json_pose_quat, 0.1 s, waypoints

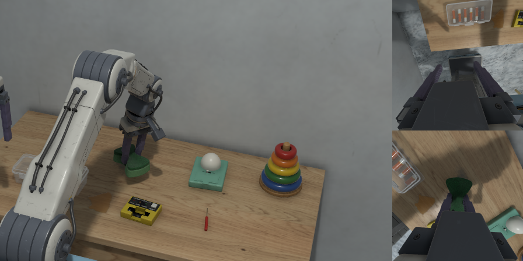R 839 -157 66, 11 18 -98, 76 -65 -4, 27. L 602 92 241, 0 0 -100, 0 -100 0, 80. Camera -452 -626 1075, 81 19 -56, 26 -96 5
{"right": {"position": [0.839, -0.157, 0.066], "rotation": [0.060, -0.904, -0.413, -0.088], "gripper": 0.027}, "left": {"position": [0.602, 0.092, 0.241], "rotation": [0.000, 1.000, -0.001, 0.001], "gripper": 0.080}}

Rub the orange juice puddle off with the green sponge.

{"right": {"position": [0.818, -0.151, 0.062], "rotation": [0.072, -0.847, -0.521, -0.078], "gripper": 0.023}}
